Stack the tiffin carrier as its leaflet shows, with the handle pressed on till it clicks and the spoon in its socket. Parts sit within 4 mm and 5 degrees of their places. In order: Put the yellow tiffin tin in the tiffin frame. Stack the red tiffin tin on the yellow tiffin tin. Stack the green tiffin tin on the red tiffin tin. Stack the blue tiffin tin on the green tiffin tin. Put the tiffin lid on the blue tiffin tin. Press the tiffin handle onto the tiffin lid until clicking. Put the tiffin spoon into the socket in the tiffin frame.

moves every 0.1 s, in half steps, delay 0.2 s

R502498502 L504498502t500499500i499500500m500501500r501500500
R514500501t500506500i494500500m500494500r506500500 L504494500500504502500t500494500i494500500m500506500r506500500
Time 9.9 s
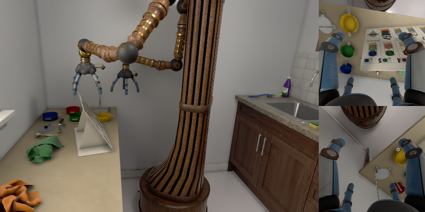C518 R433617697498600496403497476195t500390679i609500679m500609679r391500679e538561708 L383596605498600506591504458195t500610679i610500679m500390679r390500679e462528531

R530502502500500502500t500512500i489500500m500489500r511500500 L504490500500510502500t500488500i488500500m500512500r512500500
R554504502502500504500t500511500i489500500m500489500r511500500 L506486500502516504500t500489500i488500500m500512500r512500500
R578508502502500504500t500509500i489500500m500489500r511500500 L512482503502524506500t500491500i489500500m500511500r511500500
R596514501502500504500t500506500i489500500m500489500r511500500 L520480503501532508500t500494500i489500500m500511500r511500500
R606520504504500504500t500505500i489500500m500489500r511500500 L526482504501534510500t500495500i489500500m500511500r511500500
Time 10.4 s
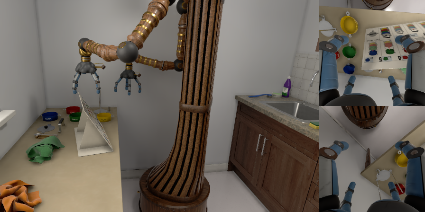C518 R441618697496600497403496476177t500402679i598500679m500598679r402500679e545561708 L383594605496600507586507449175t500598679i597500679m500403679r403500679e462527529

R606526508504500506500t500505500i489500500m500489500r511500500 L534490505501536510500t500495500i490500500m500510500r510500500
R604532510504500506500t500507500i489500500m500489500r511500500 L540496507501536510500t500493500i496500500m500504500r504500500
R599538513504500504500t500508500i489500500m500489500r511500500 L542502507499534510500t500492500i497500500m500504500r503500500
R597544515504500504500t500508500i489500500m500489500r511500500 L542504507499534510500t500499500i494500500m500506500r506500500
R595550517504500506500t500508500i489500500m500489500r511500500 L540506507501536508500t500489501i475500499m500525499r525500499
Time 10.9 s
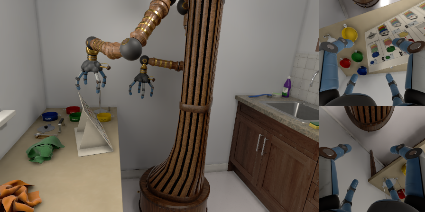C518 R466624698492600499403492476154t500410679i583500679m500583679r417500679e576557708 L390591606490599510566514426154t500590679i585500679m500415679r415500679e467523522

R593554519504500506500t500509500i489500500m500489500r511500500 L538506505499536508500t500499500i499500500m500500499r501500500
R591558521504500504500t500509500i488500500m500488500r512500500 L538506505499536510500t500492500i494500500m500505500r506500500
R589562521502500504500t500509500i488500500m500488500r512500500 L540506507499536510500t500502499i513500500m500487500r487500500
R587564523502500506500t500509500i488500500m500488500r512500500 L542506507499534510500
R584564524504500506500t500511500i487500500m500488500r513500500 L544508507497534512500
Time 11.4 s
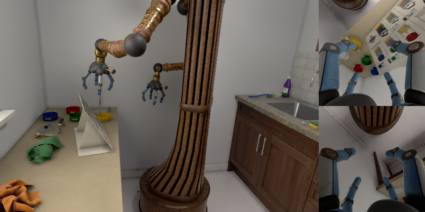C518 R494640704487599503404488475121t500425679i565500679m500565679r435500679e602547709 L401593608484598514532518407136t500580679i575500679m500425679r425500679e472518515

R584564524504500506500t500512500i487500500m500487500r513500500 L548508508497534512500
R585564522504500506500t500512500i487500500m500487500r513500500 L550508508497534512500
R585564522504500506500t500513500i487500500m500487500r513500500 L550508508497534512500
R584564524504502506500t500513500i494500500m500494500r506500500 L552508508495534512500
R580562524t500513499i495500499m500495499r505500499 L552508508495532512500
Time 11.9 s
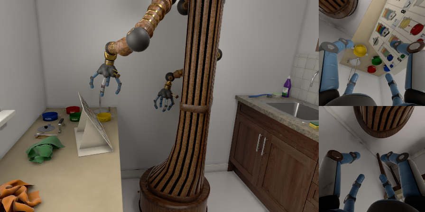C518 R516658710482598505405484475085t500442679i547500679m500547679r453500679e617536710 L413596610478596517498517402145t500582679i583500679m500418679r417500679e475511508

R575556520502500504500t500506499 L547508510497530510500
R559544516502500504500t500508497i485500495m500485495r515500495 L538508507497524508500
R541530513502500504500t500502500i499500500m500499500r501500500 L526504504500518506500
R523518508t500503501m500501501 L514502503500510504500
hold
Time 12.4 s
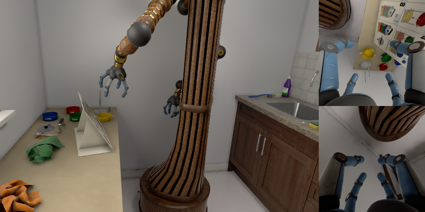C518 R535673715477597507405480475058t500458677i535500677m500535677r465500677e624531710 L424598612473594521470512405145t500582679i583500679m500418679r417500679e477505503

Rt500504499i494500498m500493498r506500498 L502500502
Rt500502500i501500500m500501500r499500500
hold
hold
hold
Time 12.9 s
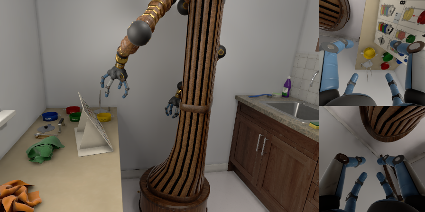C518 R536674716477597508405479475056t500461678i536500678m500536678r464500678e624530710 L426598612473594521467512406145t500582679i583500679m500418679r417500679e477505503

L502498502
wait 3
B503501494
B511503480
B522504463
B530506449
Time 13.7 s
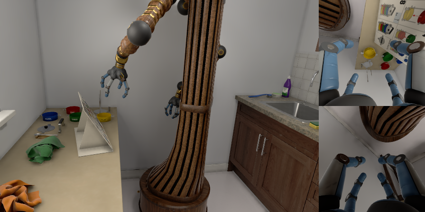C518 R537674716477597508405479476059t500460679i539500678m500539678r461500678e624530710 L425598613473594521467512406145t500582679i583500679m500417679r417500679e476505503

B534507442
B534506442
B529505450
B520504464
B509502482
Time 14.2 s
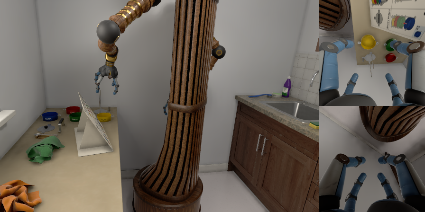C518 R534674719479597511402480491059t500460679i539500678m500539678r461500678e619531697 L407599635477594526452512413145t500582679i583500679m500418679r417500679e435505522

hold
hold
hold
hold
hold
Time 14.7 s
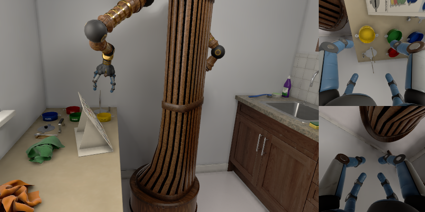C518 R535674721480597513402479500059t500460679i539500678m500539678r461500678e617530693 L401598649479594527444512418145t500582679i583500679m500417679r417500679e422504530

hold
hold
hold
hold
R502502500 L504500499
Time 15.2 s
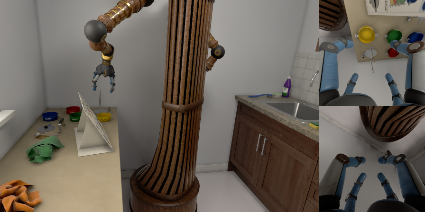C518 R534674721480597513402480500059t500460679i539500678m500539678r461500678e617530693 L400598649479594527444512418145t500582679i583500679m500417679r417500679e422505530

R502510502e500510500 L502508502e500510500
R500522502e500522500 L500520502e500522500
R500532502e502534500 L500532502e500534500
R500542500e500542500 L500542502e500542500
R502552500e496548501 L502552502e500546502
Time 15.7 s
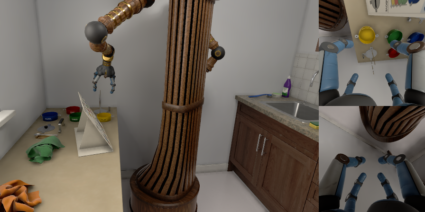C518 R534677721480597513402480500059t500460679i539500678m500539678r461500678e617533693 L400601649479594527444512418145t500582679i583500679m500417679r417500679e422507530

R500550500e494546501 L502550502e500546502
R500544502e498542500 L502542502e500542500
R502542502e500540500 L502538502e500540500
R502542502e500540500 L502540502e500540500
R500540502e500540500 L502542500e500540500
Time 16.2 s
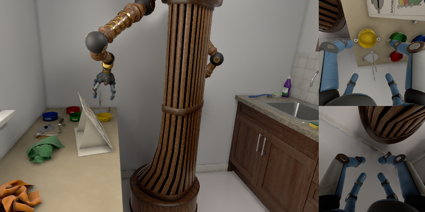C518 R534688721480597513402479500059t500460679i539500678m500539678r461500678e616545693 L400613649479594527444512418145t500582679i583500679m500417679r417500679e422519530

R500538500e502540500 L502538500e500540500
R502540500e500542500 L500538502e500542500
R502542500e500542500 L500540502e500542500
R500542502e500542500 L502540502e500542500
R500540502e500542500 L502540502e500540500
